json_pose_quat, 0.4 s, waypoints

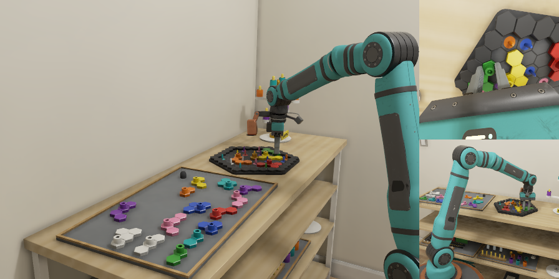R 466 -572 31, 0 0 -100, -1 100 0, 26. Camera 433 1058 511, 18 -95 -26, -98 -19 0
{"arm": {"position": [0.466, -0.572, 0.031], "rotation": [0.001, 0.005, -1.000, -0.002], "gripper": 0.026}}

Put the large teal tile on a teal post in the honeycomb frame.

{"arm": {"position": [0.472, -0.556, 0.067], "rotation": [-0.003, 0.005, -1.000, -0.001], "gripper": 0.036}}
